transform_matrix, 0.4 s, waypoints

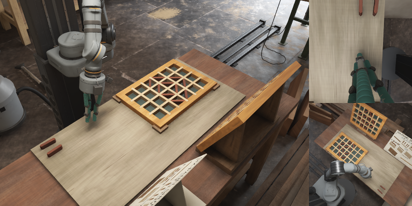R 408 -179 75, 8 -29 -95, -73 -67 15, 21. Base. Camera 1186 -592 963, -50 52 -69, 72 70 1
matrix: 0.682 -0.727 0.080 0.408 -0.681 -0.671 -0.294 -0.179 0.267 0.146 -0.952 0.075; gripper: 0.021
base: 0.000 0.000 0.000

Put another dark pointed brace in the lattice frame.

matrix: 0.521 -0.853 0.015 0.410 -0.807 -0.499 -0.316 -0.339 0.277 0.153 -0.949 0.073
